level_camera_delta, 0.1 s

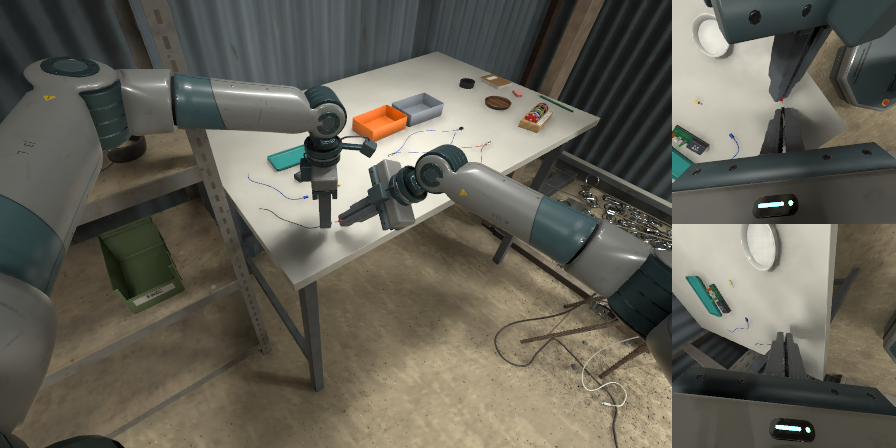R 22 544 548, -60 75 29, 19 48 -86, 4. L -24 545 546, 0 100 0, 5 0 -100, 6. Camera 588, 0 71 70, 100 0 0

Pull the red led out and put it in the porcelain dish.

R505499500500500500496 L500500500500500500494
